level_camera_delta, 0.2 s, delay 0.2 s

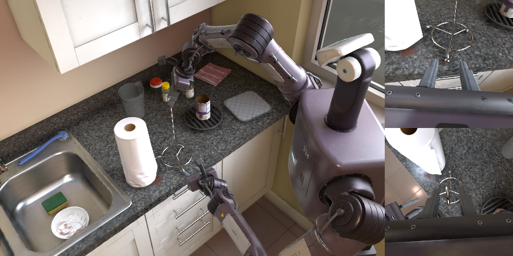R -118 903 1094, -42 91 -4, -10 0 100, 32. L -53 1156 951, -42 50 76, 88 0 48, 36. Camera 1235, -3 69 72, 100 4 0

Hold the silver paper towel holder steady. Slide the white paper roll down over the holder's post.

R500500499500500500508 L500500499
